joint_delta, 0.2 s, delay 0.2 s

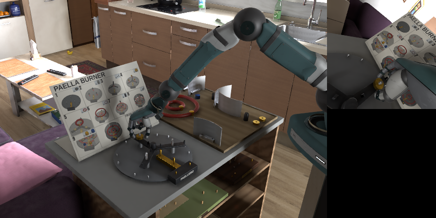R joints 33 50 92 1 0, 610 -338 64, 0 0 -100, 84 -54 0, 18, tips 7 24 124, 23 70 125, 7 44 70. Torso joints 653. Base. Camera 778 742 751, -21 -86 -46, -97 23 1

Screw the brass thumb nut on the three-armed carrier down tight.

R500500500500500482t498518499i503482497m500500499 B500500500
